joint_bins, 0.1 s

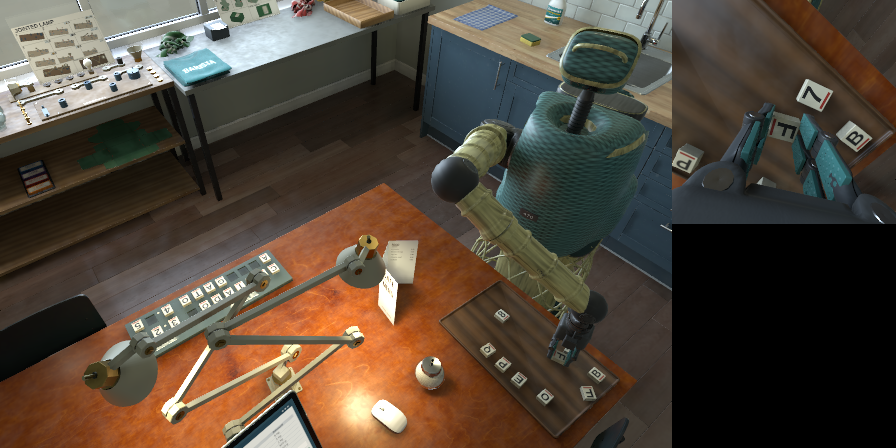R joints 113 -9 63 109 -75 -55 99, 455 286 49, 0 0 -100, -16 99 0, 35. Torso joints 572. Base. Camera 1390 314 1301, -50 -50 -71, -68 73 -3

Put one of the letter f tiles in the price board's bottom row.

131 133 130 131 131 126 125 49 129 128 128 128
